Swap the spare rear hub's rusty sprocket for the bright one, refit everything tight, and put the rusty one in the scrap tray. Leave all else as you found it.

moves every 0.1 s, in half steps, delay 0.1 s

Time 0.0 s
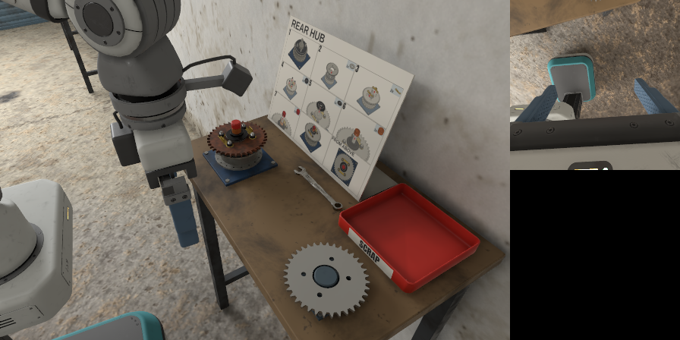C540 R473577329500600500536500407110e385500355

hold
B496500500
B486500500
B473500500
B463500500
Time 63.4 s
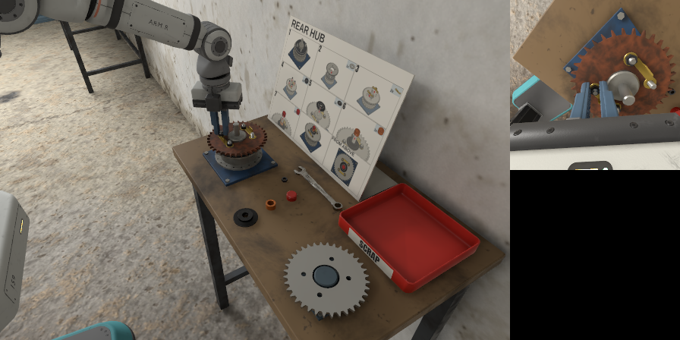C540 R473628442500600500600500505012e404530393

R496500498500376500500
R495500496500376500500
R498500497500392500510
R499500498500474500506
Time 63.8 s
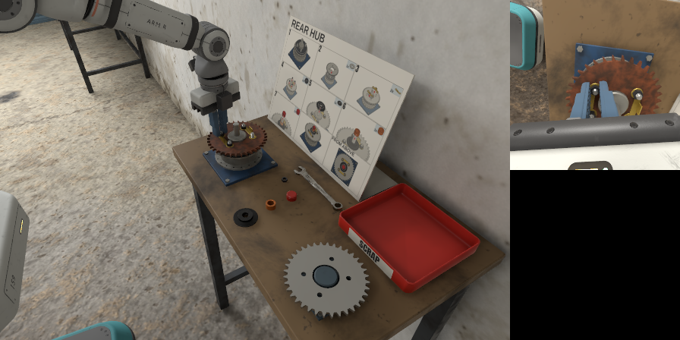C540 R472628442500600500567500574012e403530393

R501500502500566500500
R502500503500614500500
R504500502500624500500
R504498502500624500500
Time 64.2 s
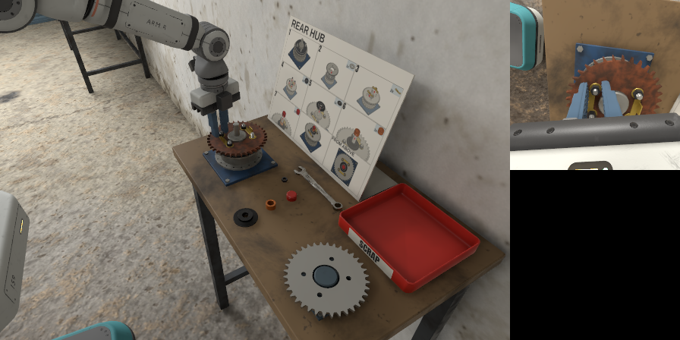C540 R472628442500600500588500548018e404530393

R506498501500624500500
R506500498500624500500
R503500498500624500500
R503500498500624500500
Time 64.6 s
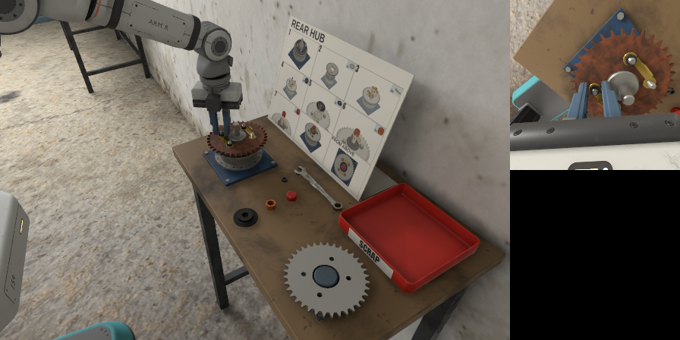C540 R474628442500600500592500461018e404530393

R503500498500608500491
R502500499500526500500
R498498501500436500500
R497498502500386500500
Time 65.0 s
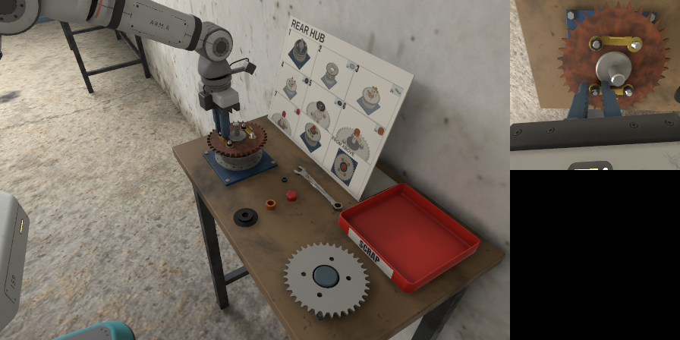C540 R474628442500600500561500421014e405531393

R496498501500376500500
R496498501500374500500
R494498499500374500497
R494500499500376500497
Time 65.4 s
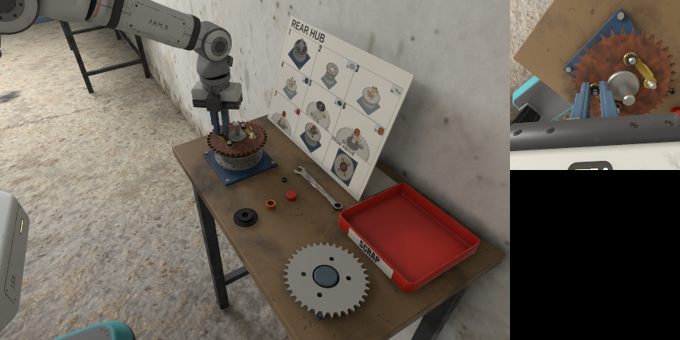C540 R473628442500600500600500505012e404530393

R496500498500376500497
R495500496500376500505
R498500497500392500510
R499500498500474500506
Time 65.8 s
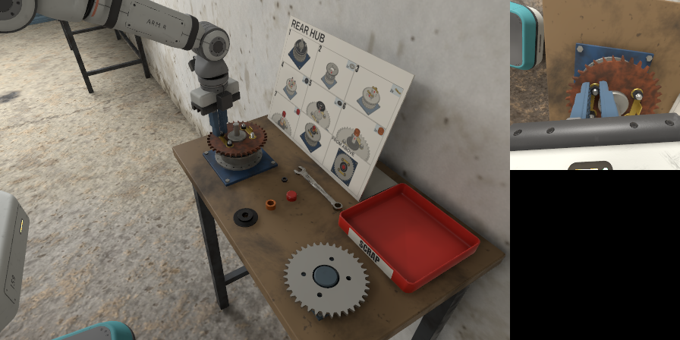C540 R472628442500600500567500574012e403530393

R501500502500566500500
R502500503500614500500
R504500502500624500500
R504498502500624500500
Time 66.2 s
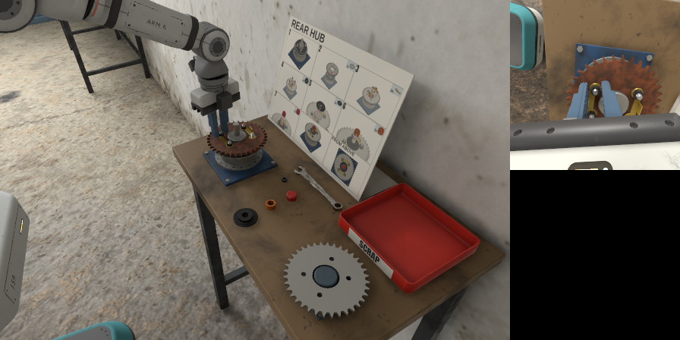C540 R472628442500600500588500548018e404530393

R506498501500624500500
R504500499500624500500
R503500498500624500500
R503500498500624500500
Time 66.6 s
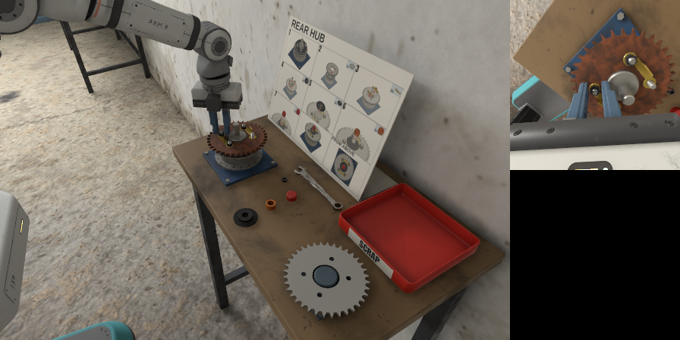C540 R473628442500600500596500472018e404530393

R505500496500616500500
R502500496498576501500
hold
R500500500500504500500
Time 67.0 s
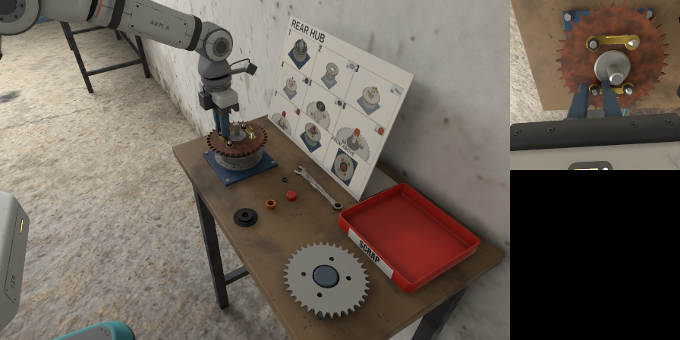C540 R474628441500600500550500414018e405531393

hold
R498500501500492500491
R498498501500450500500
R498498504500406500500
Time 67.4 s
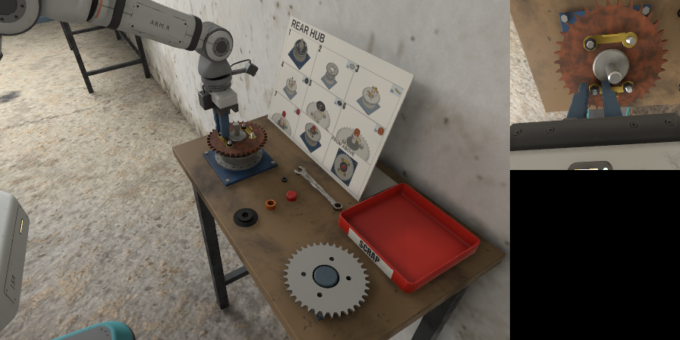C540 R474628441500600500553500415013e405531393

R497498502500382500500
R497498502501376502500
R496498501501374502500
R496498501502376499500
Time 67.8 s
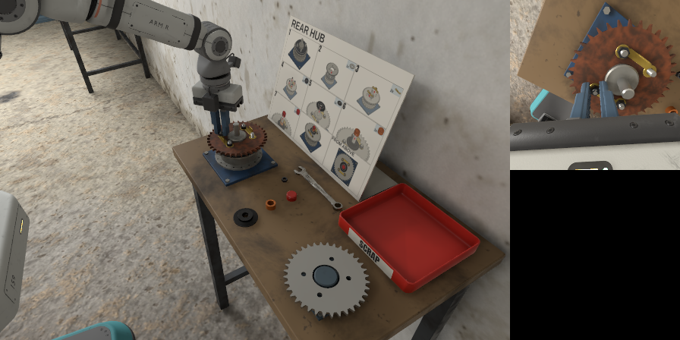C540 R473628442500600500599500483012e404531394

R494500499502376499500
R496500498500376500500
R496500498500376500500
R496500498500392500510
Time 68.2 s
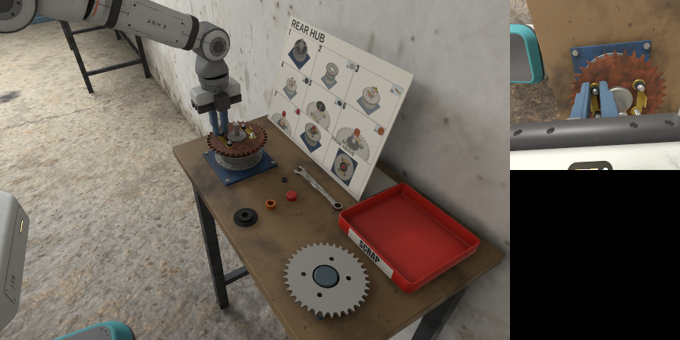C540 R472628442500600500575500566012e404530393

R499500498500474500506
R501500502500566500500
R502500503500614500500
R504500502500624500500
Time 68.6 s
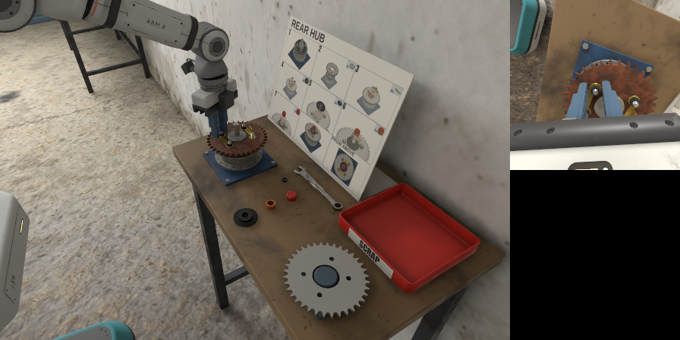C540 R472628442500600500568500574018e403530393

R504500502500624500500
R506498501500624500500
R504500499500624500500
R503500498500624500500
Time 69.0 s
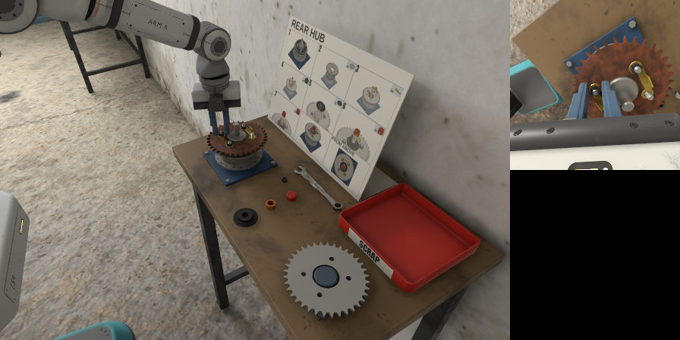C540 R473628442500600500600500494018e404530394

R503500498500624500500
R503500498500608500491
R502498499500526500500
R497498500500436500500
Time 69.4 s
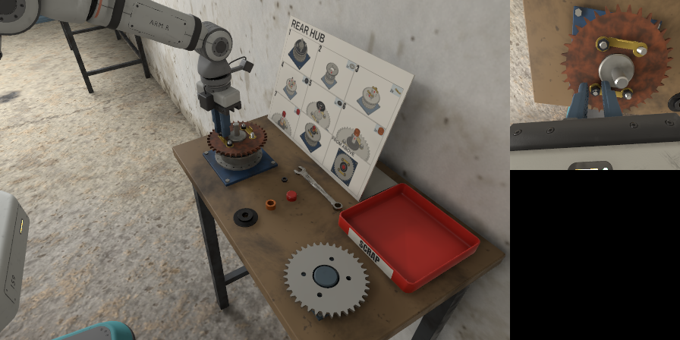C540 R474628442500600500561500421018e404531393

R497498502500386500500
R496500501500376500500
R496500501500376500500
R494500499500376500497
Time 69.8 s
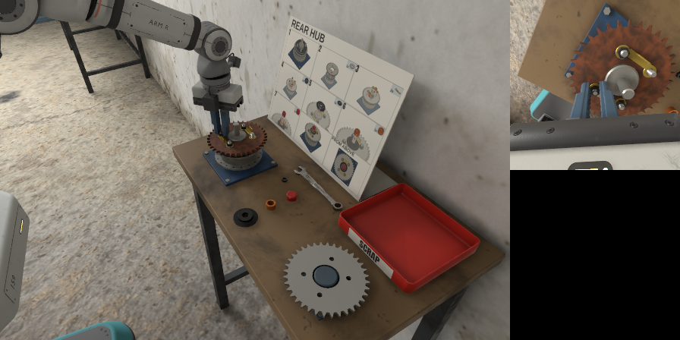C540 R473628442500600500598500483013e404530394

R494500499500374500497
R496500498500374500497
R496500498500376500497
R498500497500392500510
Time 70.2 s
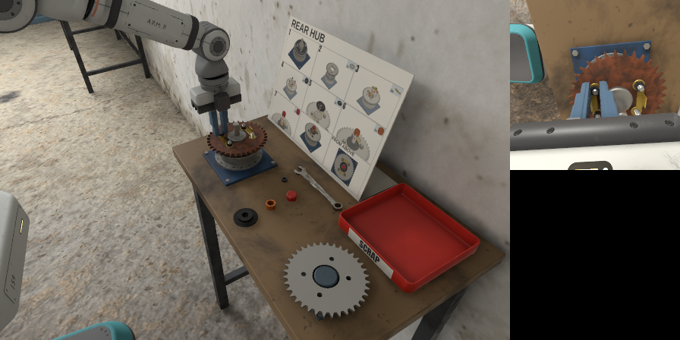C540 R472628442500600500575500566012e403530393

R499500498500474500506
R501500502500566500500
R502500503500614500500
R505500504500624500500
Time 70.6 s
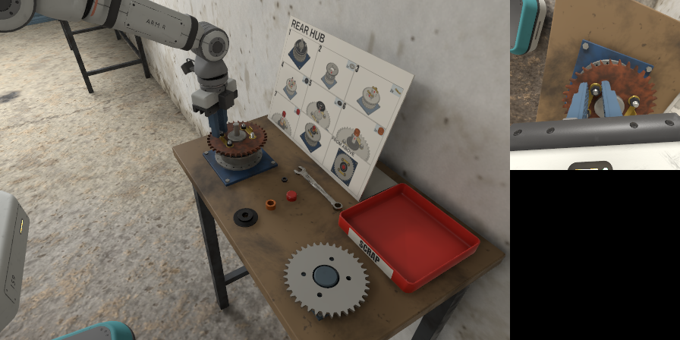C540 R472628442500600500575500566018e404530393

R504500502500624500500
R504498499500624500500
R503500498500624500500
R504500499500626500500
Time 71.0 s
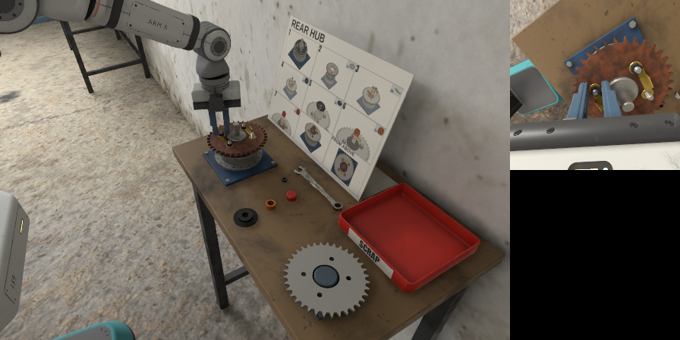C540 R473628442500600500600500494018e404530394

R503500498500624500500
R503500498500608500491
R500498497500526500500
R498498501500434500500
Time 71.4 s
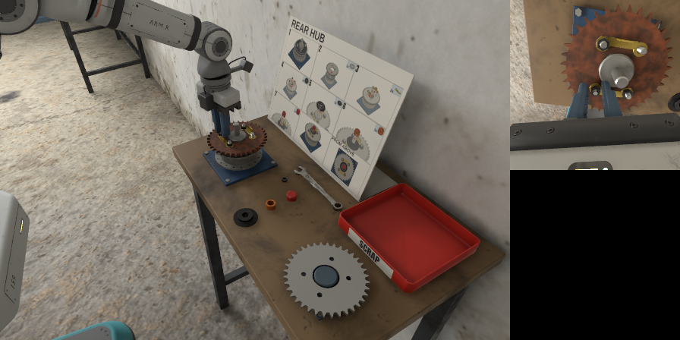C540 R474628442501600500558500418018e404530393

R497498502500386500500
R497500502500376500500
R496500501500376500500
R496500501500376500497
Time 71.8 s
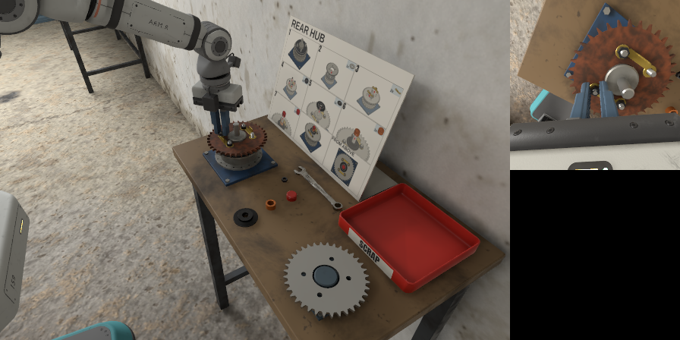C540 R473628442500600500596500472013e404530394

R494500499500376500497
R496500498500376500497
R496500498500376500497
R498500497500392500506
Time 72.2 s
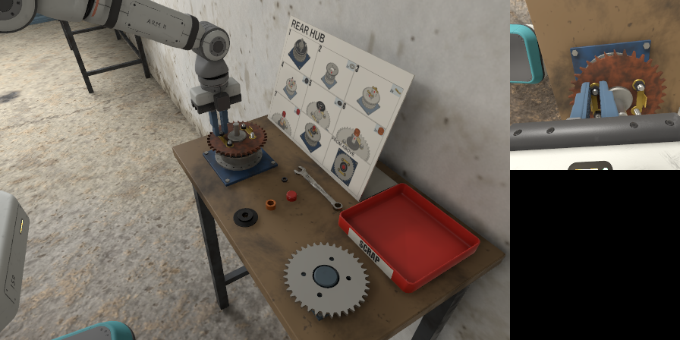C540 R472628442501600500575500566012e403530393

R499500498500474500500
R501500502500564500500
R502500503500614500500
R505500504500624500500
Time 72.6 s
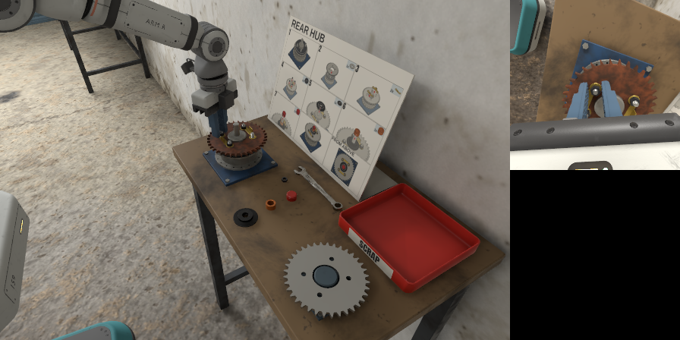C540 R472628442501600500575500566018e404530393

R504500502500624500500
R504500499500624500500
R504498499500624500500
R503498498500624500500
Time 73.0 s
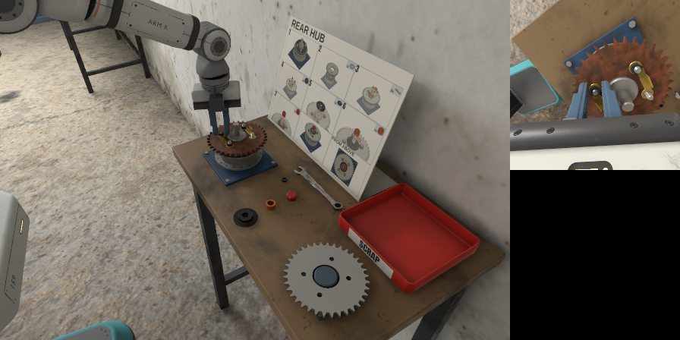C540 R473628442501600500599499483018e404530394

R503500498500624500500
R502500496500608500491
R502500499500526500500
R498498501500436500500
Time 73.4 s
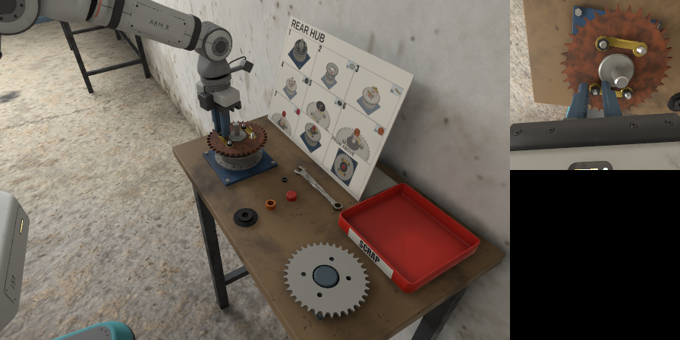C540 R474628441500600500558500418017e404531393

R497498502500386500500
R496498501500376500500
R496498501500376500497
R494498499500376500497
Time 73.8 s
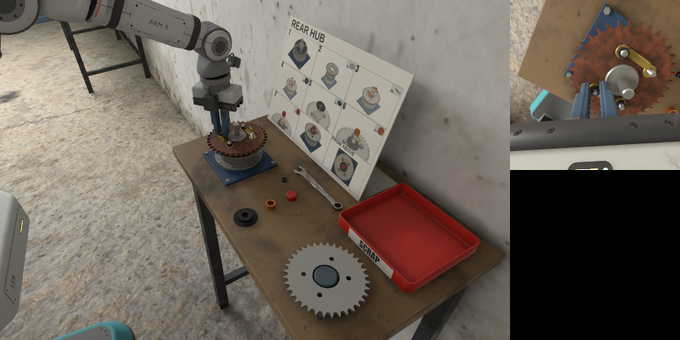C540 R473628442500600500596500472013e404530394

R494500499500374500497
R496500498500374500505
R496500498500376500500
R498500497500392500510
